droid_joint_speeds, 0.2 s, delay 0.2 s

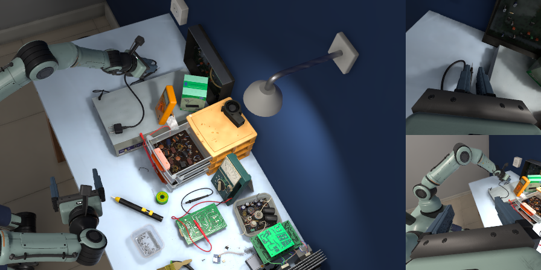R joints -6 10 -6 98 48 86 66, 315 -54 361, -19 92 -35, 98 19 -2, 94. L joints 11 46 -28 74 158 2 30, 548 529 55, 62 41 -67, 56 -83 0, 18. Torso joints 287. Camera 426 -664 1654, 15 49 -86, 99 -10 12

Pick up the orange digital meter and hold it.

[0.00, 0.00, 0.00, 0.00, 0.00, 0.00, 0.00, 0.00, 0.01, 0.12, -0.05, -0.04, -0.02, 0.08, 0.09, 0.84, 0.000]
